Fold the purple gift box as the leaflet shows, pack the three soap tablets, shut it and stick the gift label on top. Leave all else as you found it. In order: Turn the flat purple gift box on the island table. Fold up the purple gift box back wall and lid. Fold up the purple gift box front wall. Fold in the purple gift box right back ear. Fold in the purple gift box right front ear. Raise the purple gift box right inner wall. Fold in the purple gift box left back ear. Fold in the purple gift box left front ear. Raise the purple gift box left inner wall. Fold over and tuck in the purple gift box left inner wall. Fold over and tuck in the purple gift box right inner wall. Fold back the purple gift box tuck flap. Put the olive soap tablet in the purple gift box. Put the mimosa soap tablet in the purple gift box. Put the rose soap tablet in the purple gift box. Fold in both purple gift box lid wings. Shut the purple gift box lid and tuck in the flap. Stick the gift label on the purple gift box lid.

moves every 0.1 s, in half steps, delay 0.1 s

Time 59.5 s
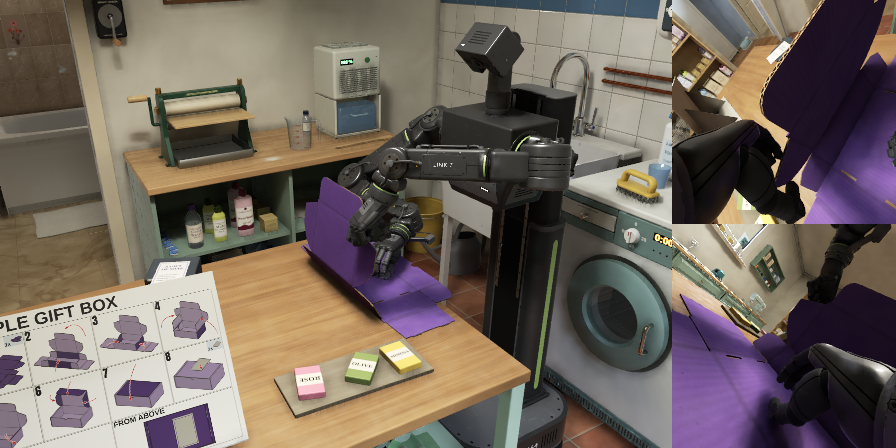C524 R526685584471582450458442430021t514525602i518558605m503559605r490559602l477561592e513659689 L517645548522598503596478516020t514487591i516449584m505460566r492466556l482467550e599592521

L598508550502516490500i498495504e551502484
Rt504476502 L596520550502516490500i498493504e547506486
Rt504477502 L594532548502516492500i498493503m500501499
L590542547502516492500i498493503
L586550545500516492500i498494502
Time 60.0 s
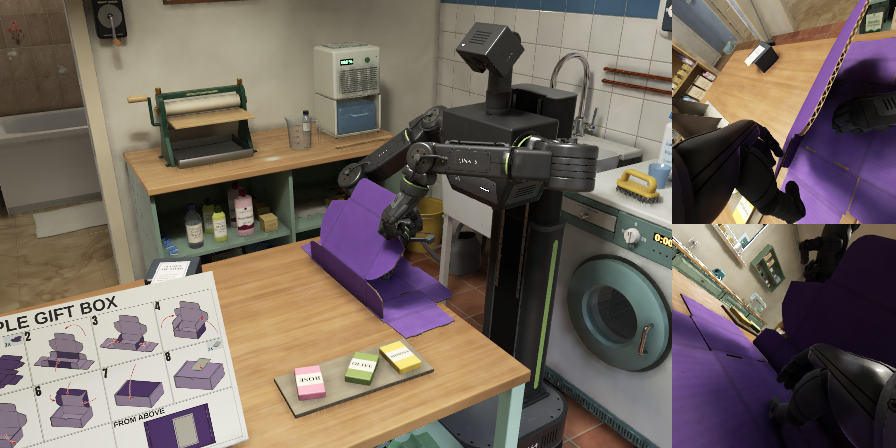C524 R526685584471582450458442430021t514525601i518558605m503559605r490559602l477561592e513659689 L536646558527596501596473505022t514487591i514441589m505462564r492466556l482467550e610592517

L582556543500516492500i498495502m500501499
L575560539500514492500i499496501
Rt503477502 L559552530500512492500i499497501
L537534517i499498500
Rt502477502 L518518509
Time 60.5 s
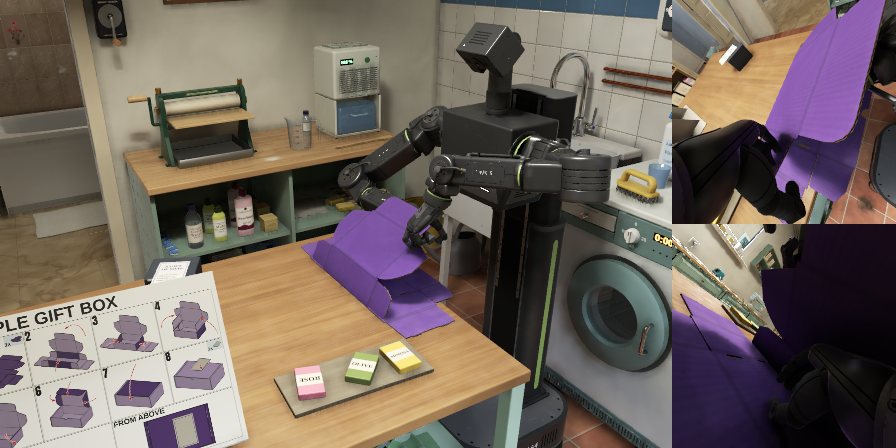C524 R526685584471582451458443430021t513525601i518558605m503559605r490559602l477561592e513659689 L552658566532595498595468495026t514487591i513433592m505463562r492466556l482467550e615597515

hold
Rt502478502 Li499501500
Rt501481503i500498500m500499500
Rt501505501i500490497m500494498 L496496498
Rt502522494i499481494m500490497 L475476477500494502500i500502500e502486502
